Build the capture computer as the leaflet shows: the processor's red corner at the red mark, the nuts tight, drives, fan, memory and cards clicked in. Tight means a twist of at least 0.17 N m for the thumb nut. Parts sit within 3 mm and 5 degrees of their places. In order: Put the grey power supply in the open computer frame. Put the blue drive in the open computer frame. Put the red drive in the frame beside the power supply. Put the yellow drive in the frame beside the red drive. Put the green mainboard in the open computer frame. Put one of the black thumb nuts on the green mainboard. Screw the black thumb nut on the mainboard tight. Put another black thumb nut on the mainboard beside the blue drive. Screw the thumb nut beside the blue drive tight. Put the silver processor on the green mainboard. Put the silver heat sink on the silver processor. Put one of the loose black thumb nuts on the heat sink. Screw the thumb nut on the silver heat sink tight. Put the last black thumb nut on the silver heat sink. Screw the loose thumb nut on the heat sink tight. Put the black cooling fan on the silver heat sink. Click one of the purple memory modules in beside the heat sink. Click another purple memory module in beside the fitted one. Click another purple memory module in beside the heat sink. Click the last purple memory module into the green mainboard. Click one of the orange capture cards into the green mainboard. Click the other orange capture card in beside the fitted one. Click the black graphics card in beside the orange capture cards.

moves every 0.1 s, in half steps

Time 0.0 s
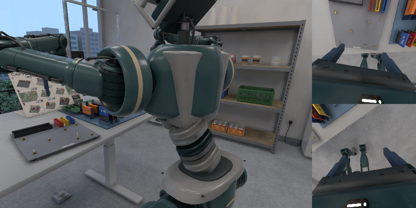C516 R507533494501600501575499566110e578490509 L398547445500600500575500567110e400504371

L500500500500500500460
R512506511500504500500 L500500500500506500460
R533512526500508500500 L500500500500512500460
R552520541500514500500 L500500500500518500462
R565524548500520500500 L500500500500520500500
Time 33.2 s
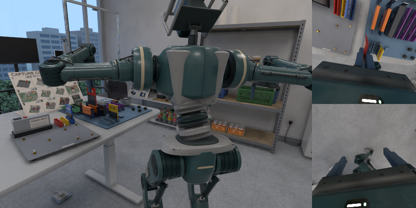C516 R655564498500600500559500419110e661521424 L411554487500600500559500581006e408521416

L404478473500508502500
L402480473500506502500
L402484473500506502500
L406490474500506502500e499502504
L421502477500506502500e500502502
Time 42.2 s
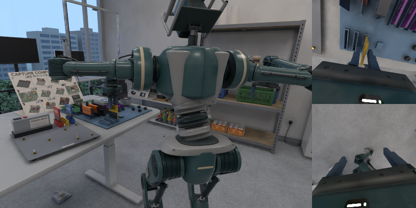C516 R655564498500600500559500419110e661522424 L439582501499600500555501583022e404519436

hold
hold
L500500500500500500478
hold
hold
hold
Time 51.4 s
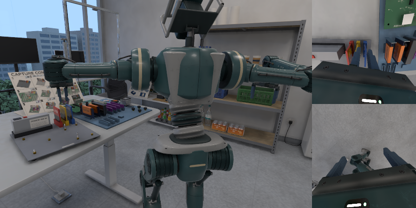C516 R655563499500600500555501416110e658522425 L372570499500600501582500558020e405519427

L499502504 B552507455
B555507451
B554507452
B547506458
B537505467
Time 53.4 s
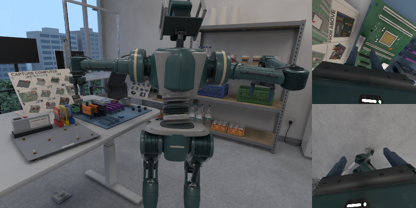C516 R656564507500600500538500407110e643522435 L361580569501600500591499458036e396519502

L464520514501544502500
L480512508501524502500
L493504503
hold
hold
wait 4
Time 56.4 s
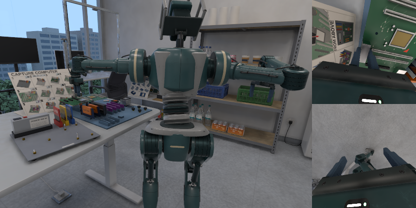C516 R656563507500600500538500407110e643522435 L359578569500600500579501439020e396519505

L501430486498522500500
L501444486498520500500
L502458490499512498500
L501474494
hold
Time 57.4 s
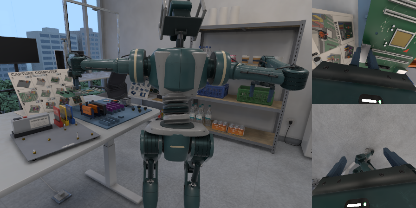C516 R656564507500600500538500407110e643522435 L359567567500600500571500429020e396518502

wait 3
L501498496
hold
hold
L502496500
hold
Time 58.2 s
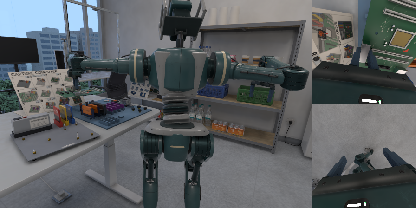C516 R656564507500600500538500407110e643522435 L359567567500600500571500429020e396518502

B499498504
B496494514
B493487528
B490481542
B488475554
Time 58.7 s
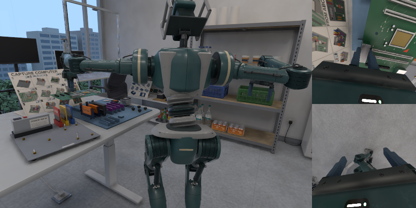C516 R659563516500600500547500412110e651522441 L357567546500600500578500437020e400518489

B486471564
B486469568
B485467572
B485467570
B486470566
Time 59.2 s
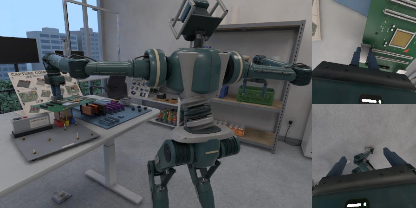C516 R662564541500600500568500427110e674522466 L364567490500600500591500459020e419518447

B488474558
B490479547
B492484535
B495491521
hold
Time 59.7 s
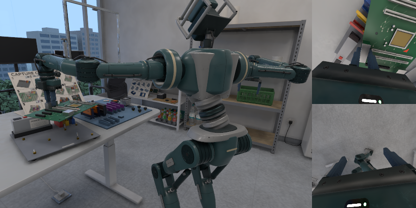C516 R662564554500600500578500437110e685522484 L373567463500600500596500472020e436518424

hold
hold
hold
hold
hold
L502492490499514498500
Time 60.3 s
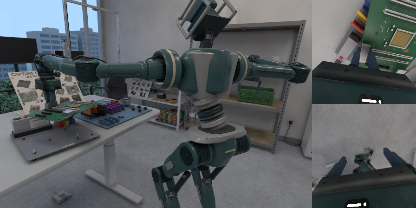C516 R661564554500600500578500437110e685522484 L372567463500600500596500472020e436518424

L505486481500528498500
L507486481500534498500
L506492483500534500500
L504500484498532500500
L504510482499530498500
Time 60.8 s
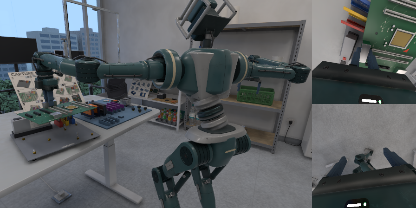C516 R661564554500600500578500437110e685522484 L373566458500600500583500445020e438518420

L505530487499522498500
L505546489500514498500
L503556495499508498500
L501556496499504498500
L500548498
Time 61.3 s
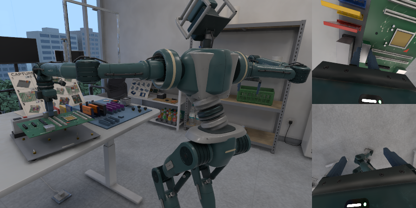C516 R661564554500600500578500437110e685522484 L374579456500600500575500434020e439518418

L502536499
L502518500
hold
L502498499
L502496499498502500500
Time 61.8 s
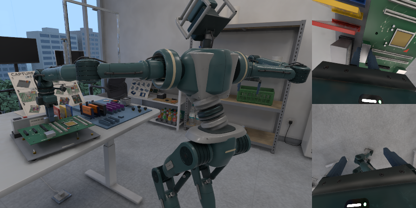C516 R661564554500600500578500437110e685522484 L374584455501600500575500434020e439519419

hold
hold
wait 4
L500498500
L500498502
hold
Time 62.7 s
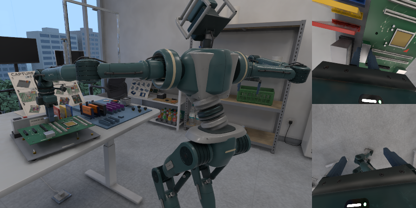C516 R661564554500600500578500437110e685522484 L374584455500600500575500433020e439519419

hold
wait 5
L503500497
L503504495
L501506494
L501508496498500500500
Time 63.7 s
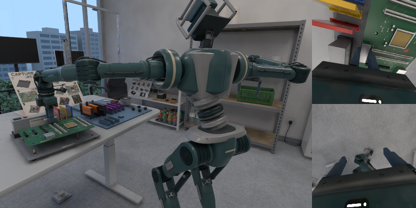C516 R661564554500600500578500437110e685522484 L374586454500600500575500433020e439519418

L502508499
L502506500
L500506500
L500508500
L502508500
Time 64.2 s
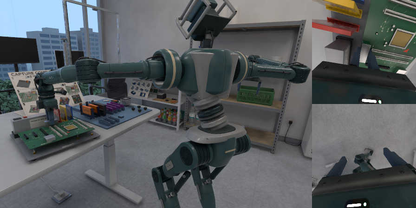C516 R661564554500600500578500437110e685522484 L374589455500600500575500433020e439519419

L502508499
L502508500
L500506500
L500506500
L502508499
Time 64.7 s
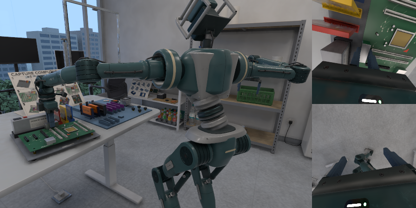C516 R661564554500600500578500437110e685522484 L374591455500600500575500433020e438519419

L502508499
L500506500
L500506500
L502506500
L502504499
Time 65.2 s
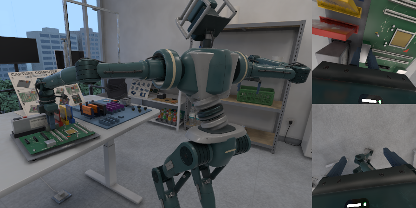C516 R661564554500600500578500437110e685522484 L374594454500600500575500433020e438519420

L500504500
L500504500
L500504502
hold
L500498502498500500500
hold
L500498500
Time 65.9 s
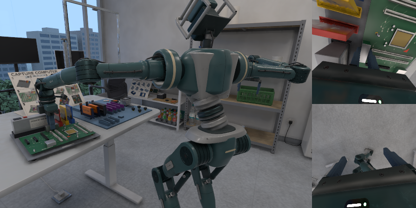C516 R661564554500600500578500437110e685523484 L374594454501600500575499433020e438519421

hold
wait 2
L500500500501500502521
hold
hold
L500502500
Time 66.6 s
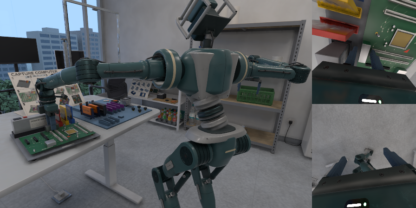C516 R661564554500600500578500437110e685522484 L374594455500600500575500433041e438519420

hold
hold
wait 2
L502484500
L505456503
L508430508
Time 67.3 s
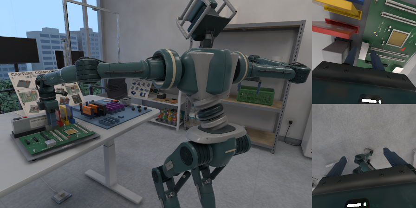C516 R661564554500600500578500437110e685522484 L375590455499600500575501433041e439519419

L512414511
L515412514
L521424517
L531446526
L545468537498498500500
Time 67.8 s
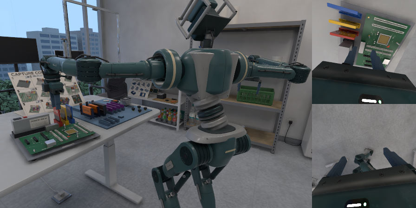C516 R661564554500600500578500437110e685522484 L381569461499600500575501434041e441517415

L561488555
L582502573500498498500
L595510584500496498500
L599514585
L599518587502496499500
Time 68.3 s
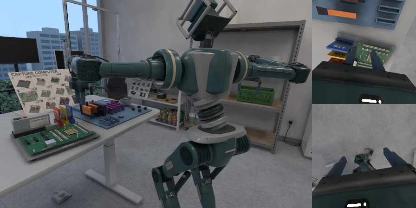C516 R661564554500600500578500437110e685522484 L405570481499600500577501436041e441517415

L595522584502496499500
L595526584500496498500
L595526586500496498500
L597526585500494498500
L596526582
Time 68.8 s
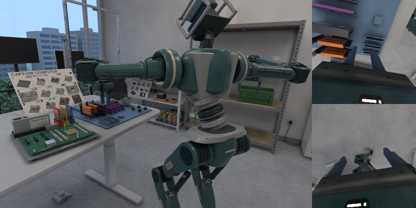C516 R661564554500600500578500437110e685522484 L431577504499600500580501439041e435520427

Re502500500 L595528584500496500500e474512584
L595528584500496500500
L593526584502496500500
L592530579500496498500
L587528574500496498500
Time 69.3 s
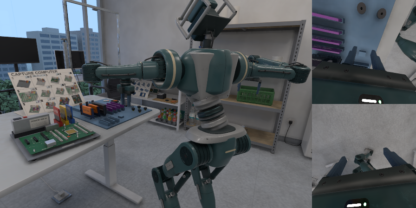C516 R661564554500600500578500437110e685522484 L454584525499600500581501442041e430524454

L580526570
L570522562502498500500
L561518554
L548514542500498498500
L538512532
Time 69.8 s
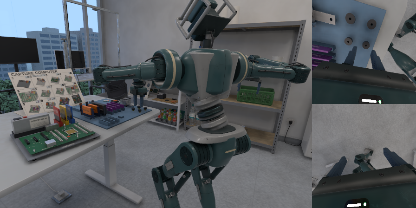C516 R661564554500600500578500437110e685522484 L474590542499600500583501444041e434530477

L526508522
L512504511
hold
hold
hold
hold
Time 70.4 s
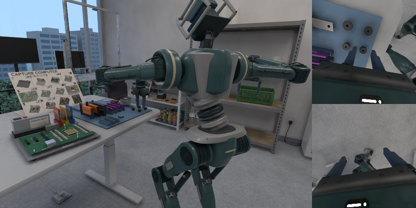C516 R661564554500600500578500437110e685522484 L476591544499600500583501444041e435531481

hold
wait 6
L494508492e496494491
L489516487
L492522490
L497528495
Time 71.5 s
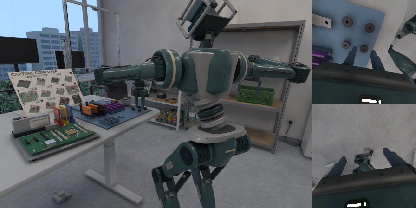C516 R661564554500600500578500437110e685522484 L474594542499600500583501444041e435531479

L498526500
L500518500
L500510500
hold
hold
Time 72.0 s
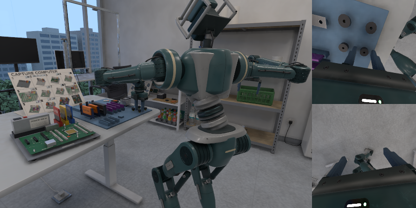C516 R661564554500600500578500437110e685522484 L474598542499600500583501444041e435533479

hold
L500500500500500500460
L500500500500500500460
L500500500500500500460
L500500500500500500467
hold
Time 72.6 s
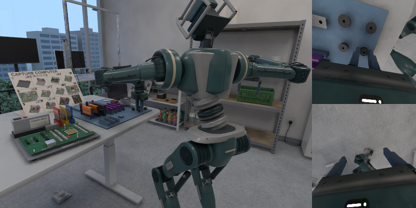C516 R661564554500600500578500437110e685522484 L474598542499600500583501444024e435533479

hold
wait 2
L500478500
L499456498500498500500
L492446492500496500500
L485450484500492500500
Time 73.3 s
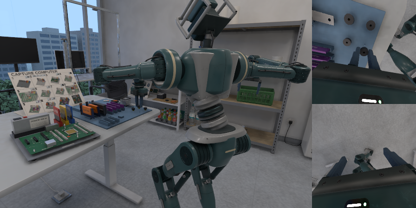C516 R661564554500600500578500437110e685522484 L473589541499600501584501446024e434530478

L468462470500482500500
L452478452500470500500
L434490431500452500500
L422496414498436500500
L417498407498424500500
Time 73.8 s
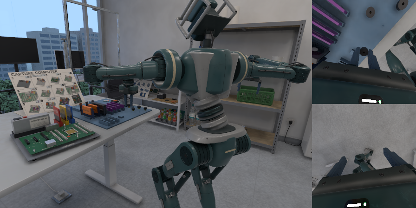C516 R661564554500600500578500437110e685522484 L457584523499600500599501486024e430526456

L419498407500418500500
L423500408500414500500
L430500414500416500500
L433498416498416500500
L437498419498416500500
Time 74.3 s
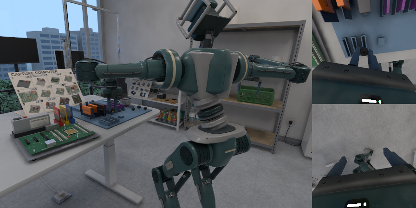C516 R661564554500600500578500437110e685522484 L437584499500600500578501563024e435520427

L441498420500416500500
L445498421500416500500e534484432
L445498419500414500500e537492441
L447500422500416500500
L447500420500416500500
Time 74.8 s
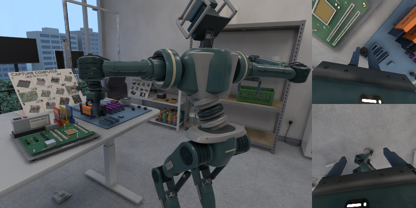C516 R661564554500600500578500437110e685522484 L421584477500600500508500600024e445515408

L447498418500416500500
L447498418500414500500
L449498418500416500500
L451498412500416500500e532492470
L451498410500416500500e529496474
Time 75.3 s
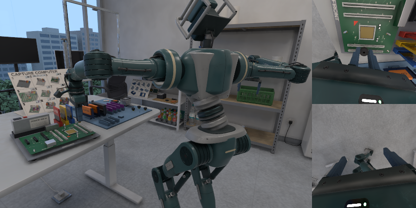C516 R661564554500600500578500437110e685522484 L407583453500600500433500574024e454512398

L448498406500416500500e526498477
L449498402500416500500e521498482
L449500395500416500500
L447500393500420500500
L452498398498430500500
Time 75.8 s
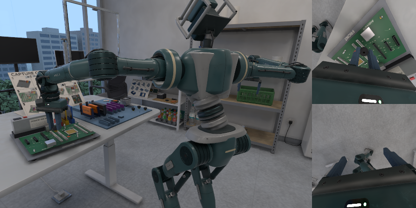C516 R661564554500600500578500437110e685522484 L393583425501600501400501504024e459511394

L458500406498442501500
L465506420500456502500
L472514434500468500500
L479522450500478500500
L485524466500486502500
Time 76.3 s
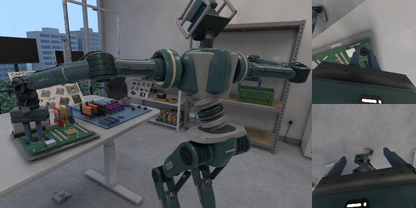C516 R661564554500600500578500437110e685522484 L385586406500600501405500470024e458513395

L492516482498492501500
hold
hold
hold
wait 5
L500502500502506500500
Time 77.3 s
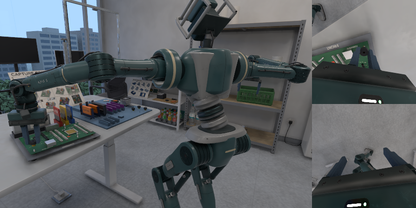C516 R661564554500600500578500437110e685522484 L385587405500600500405500468024e457513396

L500506502502514500500
L500510502500518500500
L498510501500516500500
L498510500500514500500
L500510500500512498500
